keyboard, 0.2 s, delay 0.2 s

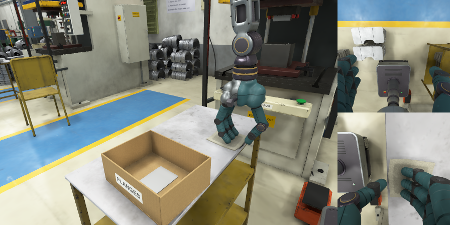R 267 418 720, 2 100 -2, -77 3 64, 40, tips 0 -35 232, 37 33 235, 0 33 235, -37 33 235. L 365 138 -95, 0 100 0, -77 0 64, 202, tips 0 120 232, 37 -117 234, 0 -117 234, -37 -117 234. Camera 1169, -2 39 92, 100 4 0

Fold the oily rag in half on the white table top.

R> d5 f5 s4 i5 j6
